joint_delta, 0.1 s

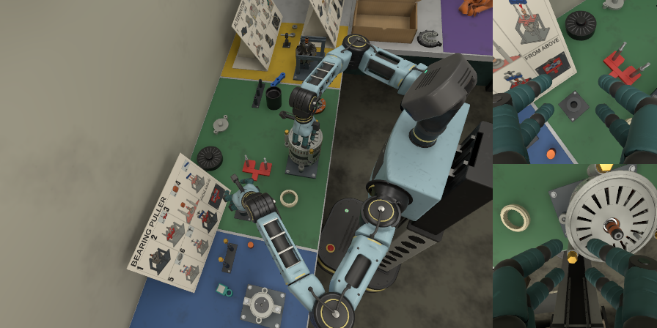R joints 92 18 -82 102 -81 99 -4, 379 5 215, -9 0 -100, -1 -100 0, 24, tips 18 -20 131, 19 20 131, -19 20 131, -19 -20 131. L joints 81 91 -76 126 -95 53 -77, 494 299 236, 61 -28 -74, -42 -91 0, 47, tips 19 32 131, 19 -32 131, -19 -32 131, -19 32 131. Torso joints 707. Base. Camera 168 585 1198, 32 -36 -88, -87 -48 -12

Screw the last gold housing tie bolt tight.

R500497502471493520320499t500500500i500500500m500500500r500500500 Lt500500500i500500500m500500500r500500500 B500500500
